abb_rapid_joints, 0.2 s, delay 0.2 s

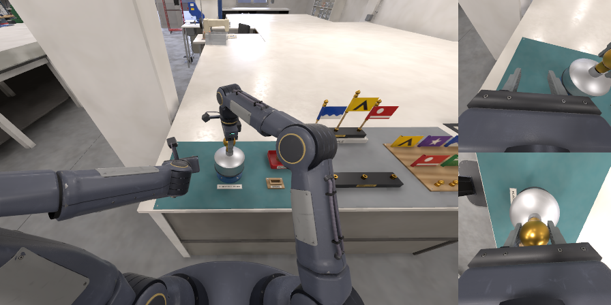R joints -27 52 0 51 -18 86 110, 570 0 192, 0 1 -100, 98 18 1, 53. L joints -11 9 15 130 79 -45 110, 474 172 202, 80 18 -57, 21 -98 0, 56. Torso joints 553. Base. Head 0 45. Camera 53 0 665, 71 0 -71, 0 -100 0
T_ROB_R: MoveAbsJ [-27.2,52.4,0.2,51.0,-17.8,85.9,109.7], vmax, fine, tool0;
T_ROB_R: g_MoveTo 52.6;
T_ROB_L: MoveAbsJ [-10.9,9.5,15.4,130.0,78.9,-45.3,110.1], vmax, fine, tool0;
T_ROB_L: g_MoveTo 55.8;
Set_torso [552.7];
Set_base [0.0,0.0,0.0];
Set_head [-0.1,45.0];

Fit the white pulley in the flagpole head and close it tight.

T_ROB_R: MoveAbsJ [-28.7,52.9,-3.8,50.1,-14.7,86.3,137.8], vmax, fine, tool0;
T_ROB_R: g_MoveTo 62.6;
T_ROB_L: MoveAbsJ [-10.9,9.5,15.4,130.1,78.6,-45.3,110.4], vmax, fine, tool0;
Set_torso [553.6];
Set_base [0.0,-0.1,0.0];
Set_head [0.1,44.9];
